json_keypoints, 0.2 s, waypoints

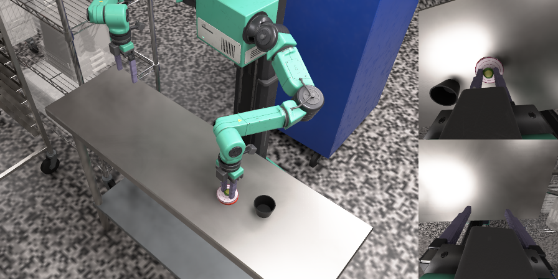R 446 -120 189, 0 0 -100, 0 -100 0, 80. L 443 400 28, 0 0 -100, 0 -100 0, 25. Camera 1030 960 1164, -45 -50 -74, -75 66 1
{"right": {"points": [445.9, -120.3, 309.4, 445.7, -70.5, 189.3, 445.6, -170.5, 189.4]}, "left": {"points": [443.2, 400.1, 148.4, 442.8, 377.7, 28.4, 442.8, 422.3, 28.3]}}

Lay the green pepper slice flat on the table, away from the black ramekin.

{"right": {"points": [445.7, -120.4, 309.4, 445.6, -70.5, 189.3, 445.6, -170.5, 189.4]}, "left": {"points": [443.9, 400.1, 156.3, 443.3, 377.8, 36.3, 443.4, 422.1, 36.3]}}
